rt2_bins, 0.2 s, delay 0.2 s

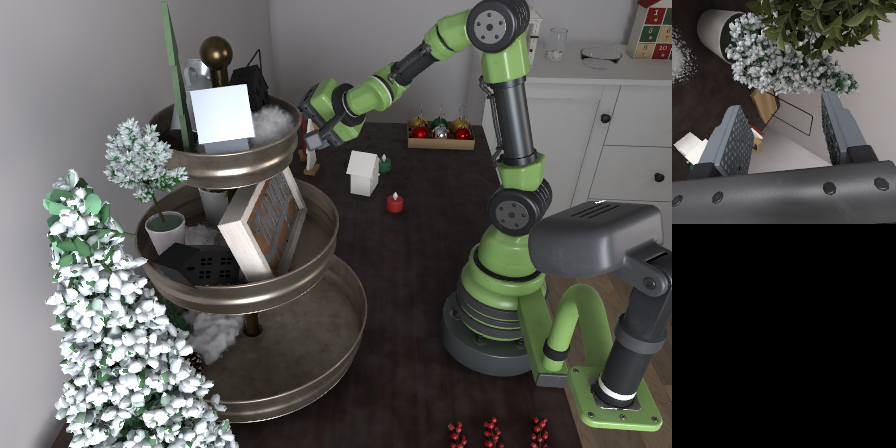R 345 -175 1068, 76 -37 -54, 60 9 79, 61. Camera 204 700 1468, 8 -82 -57, -100 -9 -1

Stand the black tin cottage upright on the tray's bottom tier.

0 133 132 141 107 114 163 91
